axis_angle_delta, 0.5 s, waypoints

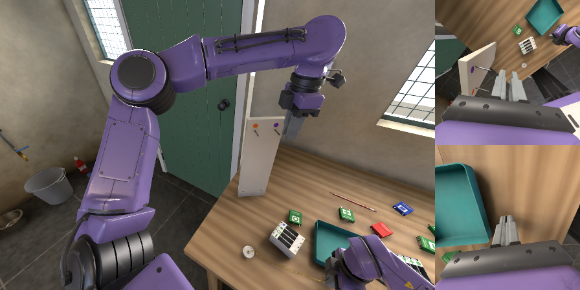R 450 -92 29, 0 0 -100, -93 -37 0, 3. L 527 180 403, 0 0 -100, -67 -75 0, 13. Base. Camera 112 59 671, 56 53 -63, 69 -73 0

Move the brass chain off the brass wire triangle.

right position: -0.9 -0.4 -0.4; gripper: 2.5
left position: 0.0 0.1 0.0; rotation: -0.47 -0.87 -0.15 0.1
base: 0.0 0.0 0.0
